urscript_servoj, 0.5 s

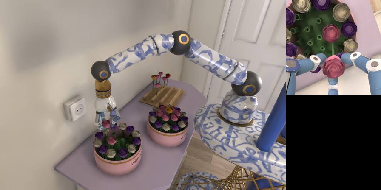R joints -18 58 40 63 -35 70 24, 532 367 205, 0 1 -100, 85 53 0, 29, tips 0 -22 146, 20 12 146, -19 11 146. Torso joints 583. Base. Camera 96 815 725, 43 -74 -52, -86 -51 3
servoj([-0.3199, 1.0147, 0.7011, 1.0971, -0.6179, 1.2221, 0.4174])
rq_move(203)
set_thumb([0.000, -0.022, 0.146])
set_index([0.020, 0.012, 0.146])
set_middle([-0.019, 0.011, 0.146])
set_torso([0.583])
set_base([0.000, 0.000, 0.0000])

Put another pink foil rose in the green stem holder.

servoj([-0.3305, 1.0910, 0.6554, 1.1326, -0.6437, 1.1074, 0.4344])
rq_move(229)
set_thumb([0.000, -0.021, 0.145])
set_index([0.019, 0.010, 0.145])
set_middle([-0.017, 0.009, 0.145])
